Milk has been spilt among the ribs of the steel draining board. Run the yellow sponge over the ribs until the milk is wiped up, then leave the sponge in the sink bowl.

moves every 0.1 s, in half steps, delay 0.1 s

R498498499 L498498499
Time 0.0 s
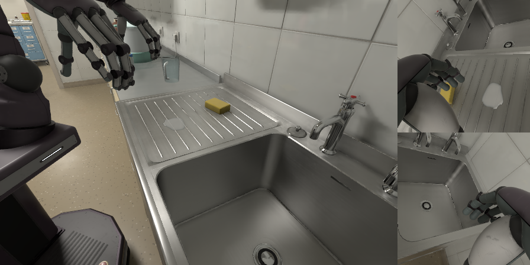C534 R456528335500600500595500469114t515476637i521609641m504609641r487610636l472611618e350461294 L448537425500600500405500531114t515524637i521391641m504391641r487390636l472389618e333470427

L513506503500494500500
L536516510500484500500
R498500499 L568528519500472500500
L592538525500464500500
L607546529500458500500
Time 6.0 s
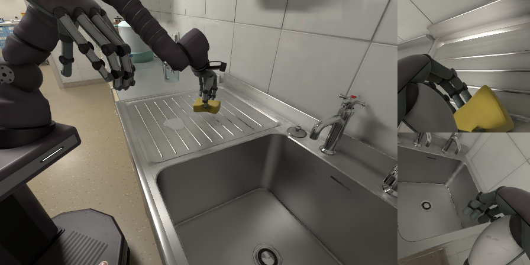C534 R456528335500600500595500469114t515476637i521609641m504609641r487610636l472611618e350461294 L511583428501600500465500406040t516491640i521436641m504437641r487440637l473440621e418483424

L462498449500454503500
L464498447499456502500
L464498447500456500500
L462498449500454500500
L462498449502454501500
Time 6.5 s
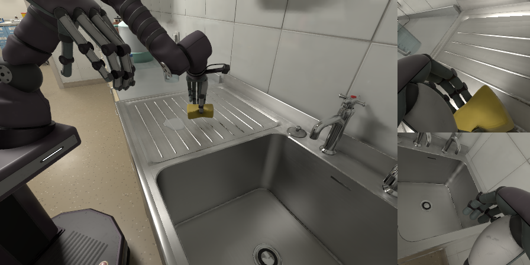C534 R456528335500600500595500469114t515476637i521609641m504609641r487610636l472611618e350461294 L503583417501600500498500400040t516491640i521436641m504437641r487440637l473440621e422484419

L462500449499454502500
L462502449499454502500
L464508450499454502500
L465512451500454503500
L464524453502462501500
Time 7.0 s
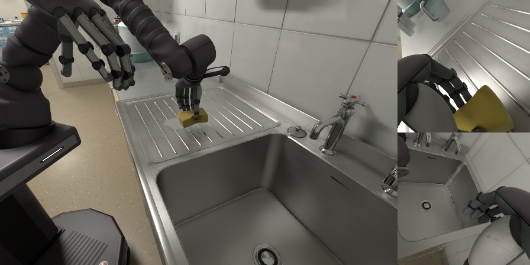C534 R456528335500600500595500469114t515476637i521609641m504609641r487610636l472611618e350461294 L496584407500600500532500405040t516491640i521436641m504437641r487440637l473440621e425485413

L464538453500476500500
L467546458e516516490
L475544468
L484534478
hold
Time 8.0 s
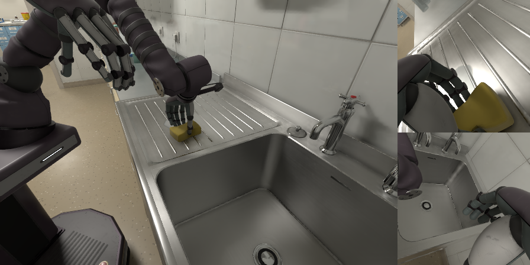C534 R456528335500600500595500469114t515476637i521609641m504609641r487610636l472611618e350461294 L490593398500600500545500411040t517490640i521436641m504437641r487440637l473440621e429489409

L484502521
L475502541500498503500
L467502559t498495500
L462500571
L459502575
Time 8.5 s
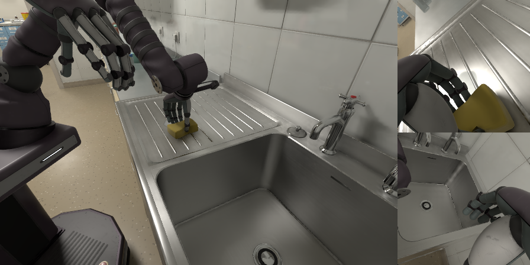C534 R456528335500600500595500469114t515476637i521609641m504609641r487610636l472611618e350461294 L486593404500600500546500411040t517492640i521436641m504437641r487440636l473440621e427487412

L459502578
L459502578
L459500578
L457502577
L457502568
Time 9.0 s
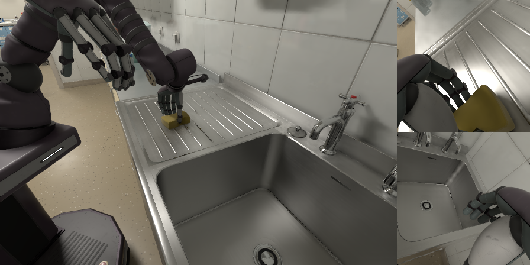C534 R456528335500600500595500469114t515476637i521609641m504609641r487610636l472611618e350461294 L478593420500600499546500411041t517493640i521436641m504437641r487440636l473440621e420482418

L457502553
L462502528
L474500496
L492502467
L509502444
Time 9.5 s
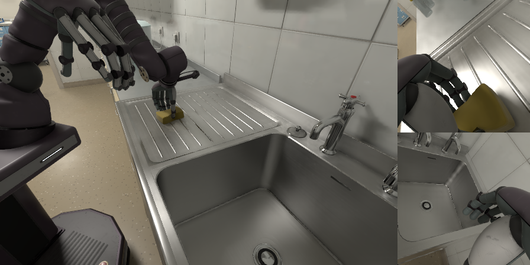C534 R456528335500600500595500469114t515476637i521609641m504609641r487610636l472611618e350461294 L472593427500600500546500411041t517493640i521436641m504437641r487440636l473440621e413478421

L523502430
L533502425
L537502424
L536502422
L536502422
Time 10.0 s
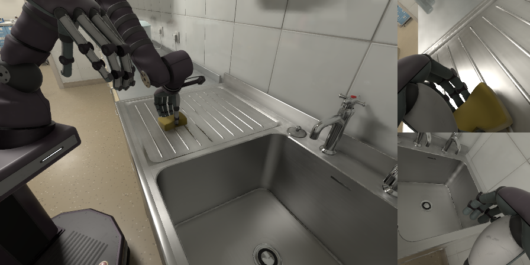C534 R456528335500600500595500469114t515476637i521609641m504609641r487610636l472611618e350461294 L477593413499600500546500411041t517492640i521436641m504437641r487440636l473440621e419481417

L537502421
L535502427
L531502437
L522502453
L511502472
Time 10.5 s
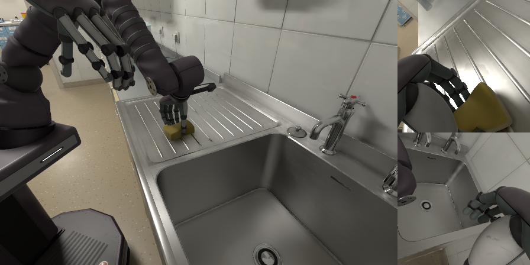C534 R456528335500600500595500469114t515476637i521609641m504609641r487610636l472611618e350461294 L484593399499600500546501411041t517492640i521436641m504437641r487440636l473440621e427486409

hold
hold
hold
L508480488
L518462476498502499500
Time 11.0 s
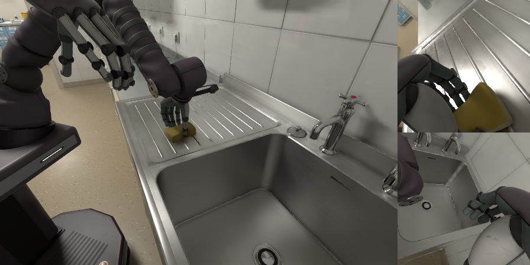C534 R456528335500600500595500469114t515476637i521609641m504609641r487610636l472611618e350461294 L485593396499600500546500411041t517492640i521436641m504437641r487440636l473440621e428487408

L539440455498510499500
L557430438497516497500
L574440421497524497500
L583458411495526496500
L590476403495528496500e547552443
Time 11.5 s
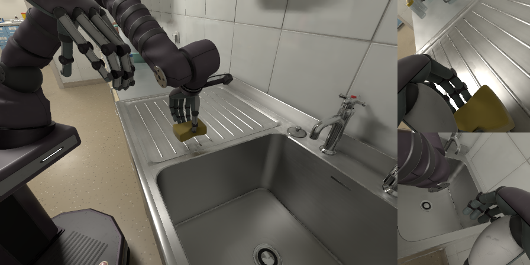C534 R456528335500600500595500469114t515476637i521609641m504609641r487610636l472611618e350461294 L496582385500600498537498407041t517492640i521436641m504437641r487440636l473440621e429488403

L591488399495528496500
L592498400495528496500
L594508398494528495500
L591522401494528495500
L587540406494528495500
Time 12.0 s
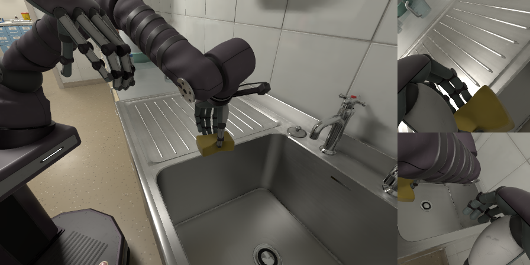C534 R456528335500600500595500469114t515476637i521609641m504609641r487610636l472611618e350461294 L516581364501600494517494402041t517492640i521436641m504437641r487440636l473440621e439501388

L576566418494528495500
L566588430494528495500
L549610447494530495500e524598457
L534624464494530495500
L520634480494528495500
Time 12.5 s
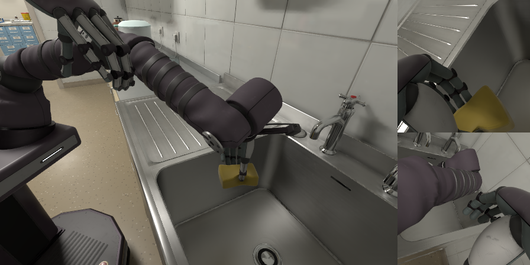C534 R456528335500600500595500469114t515476637i521609641m504609641r487610636l472611618e350461294 L531598348501600490497490401041t517492640i521436641m504437641r487440636l473440621e446522372

L511638491494528495500
L503640497495528496500
L500640503494528498500e513552522
L497640503494526498500
L497638503494522498500
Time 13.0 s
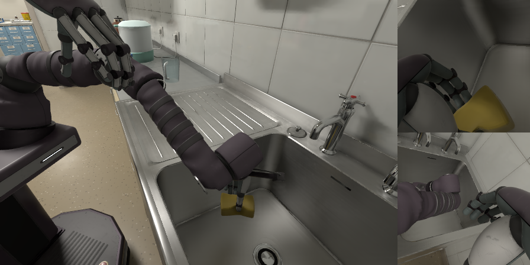C534 R456528335500600500595500469114t515476637i521609641m504609641r487610636l472611618e350461294 L533627346500599486476487404041t517492640i521436641m504437641r487440636l473440621e449534373

L497634500495516496500
L497624500
L497600500
L497576500
L499554502
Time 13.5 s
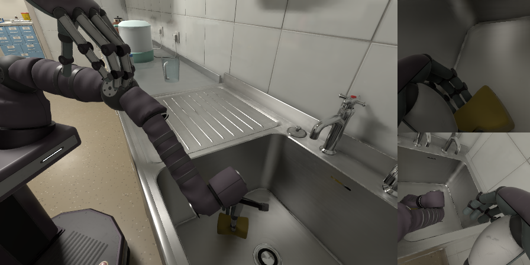C534 R456528335500600500595500469114t515476637i521609641m504609641r487610636l472611618e350461294 L533653346500599484468485407041t517492640i521436641m504437641r487440636l473440621e450550372

L497542500
L497526500
hold
hold
hold
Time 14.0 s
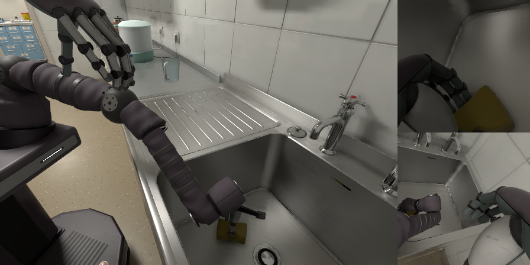C534 R456528335500600500595500469114t515476637i521609641m504609641r487610636l472611618e350461294 L533661346501599484468485407041t517492640i521436641m504437641r487440636l473440621e448559370

hold
hold
L497496500
hold
L497494500
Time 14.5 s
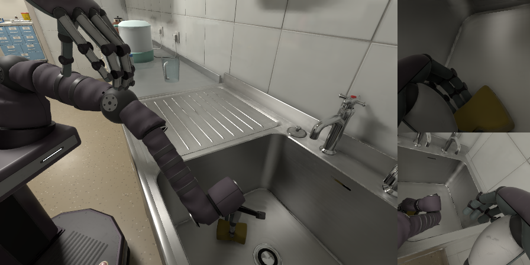C534 R456528335500600500595500469114t515476637i521609641m504609641r487610636l472611618e350461294 L533661346501599484468485407041t517492640i521436641m504437641r487440636l473440621e448559370

hold
L497496500
hold
hold
Lt498496500i500499500m500498500r500499500l500497501
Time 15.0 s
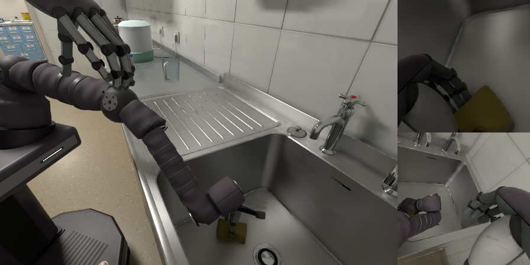C534 R456528335500600500595500469114t515476637i521609641m504609641r487610636l472611618e350461294 L533660346501599484468485407041t517492640i521436641m504437641r487440636l473440621e448558370

L497496500t498504501i500488501m500487501r500486501l499485502
L497494500t499513500i500477500m500481500r500475500l500472501
Lt499514499i500477499m500478499r501473499
L497492500t500511498i500484498m500482498r501481498l501485499
L497488500t500505499i500493499m500490499l500490498
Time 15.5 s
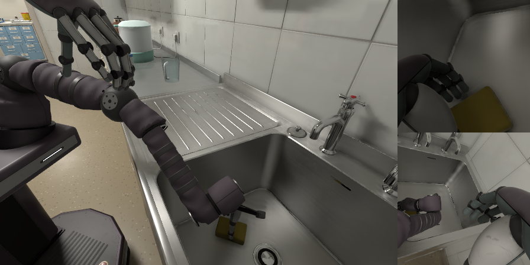C534 R456528335500600500595500469114t515476637i521609641m504609641r487610636l472611618e350461294 L533660346501599484468485407080t515506640i521411641m504413641r488412637l473413622e448558370

L497472500t500501500i500498500e506480508
L497450500e510462516
L499418502
L499390502500500500500
L497372500
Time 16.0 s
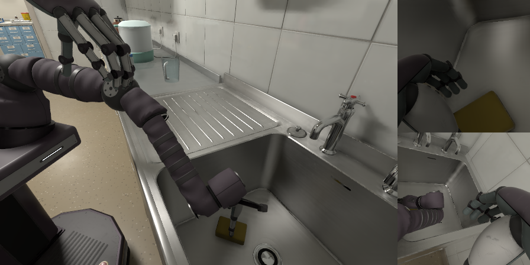C534 R456528335500600500595500469114t515476637i521609641m504609641r487610636l472611618e350460294 L533650346501599484468485407087t515509640i521407641m504407640r488406636l473404620e450551372

L496364499
L497360500e495412524
L497360500
L498358499502500501500
L497358500504500501500
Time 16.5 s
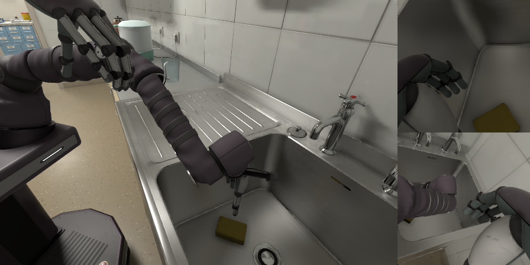C534 R456528335500600500595500469114t515476637i521609641m504609641r487610636l472611618e350461294 L533622346501599484468485407087t515509640i521407641m504407640r488406636l473404620e449530378

L493360502
L489362506507500501500
L478364516e477428517
L468368528507500501500e471422530
L456374539507502501500e466416545
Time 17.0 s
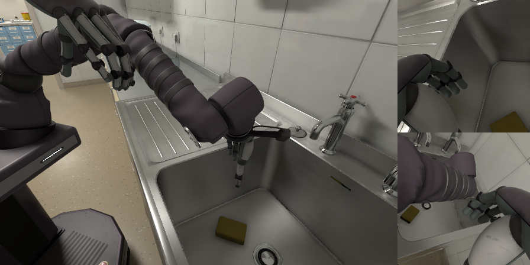C534 R456528335500600500595500469114t515476637i521609641m504609641r487610636l472611618e350461294 L531593347501599488468489406087t515509640i521407641m504407640r488406636l473404620e445514380

L448386545507502501500
L450406542
L459430536504500501500
L473458522
hold
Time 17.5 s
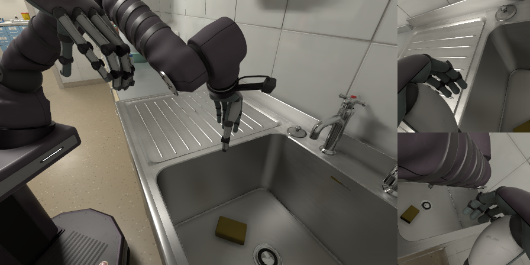C534 R456528335500600500595500469114t515476637i521609641m504609641r487610636l472611618e350461294 L522573356501600492467492406087t515509640i521407641m504407640r488406636l473404620e437497389

L495492503
hold
hold
hold
hold
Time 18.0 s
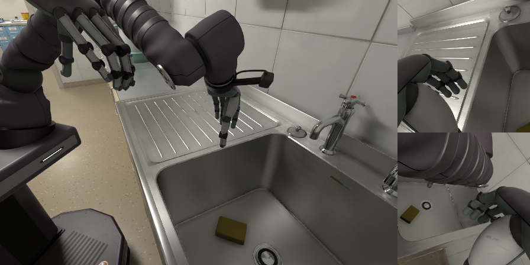C534 R456528335500600500595500469114t515476637i521609641m504609641r487610636l472611618e350461294 L521571357500600492467493406087t515509640i521407641m504407640r488406636l473404620e435495390

hold
hold
hold
hold
hold
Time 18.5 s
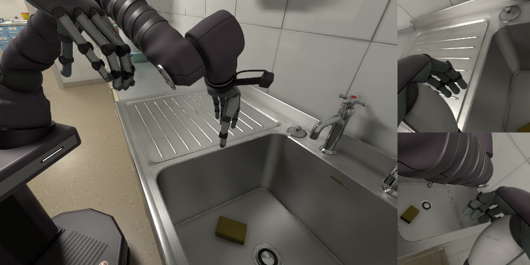C534 R456528335500600500595500469114t515476637i521609641m504609641r487610636l472611618e350461294 L521571357500600492467493406087t515509640i521407641m504407640r488406636l473404620e435495390

hold
hold
hold
hold
hold
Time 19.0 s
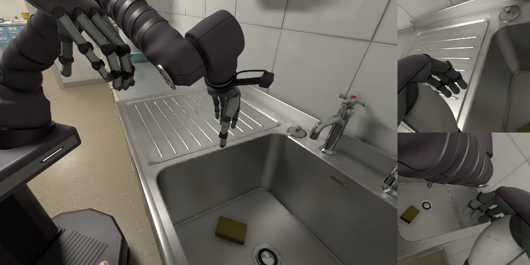C534 R456528335500600500595500469114t515476637i521609641m504609641r487610636l472611618e350461294 L521571357500600492467493406087t515509640i521407641m504407640r488406636l473404620e435495390

done
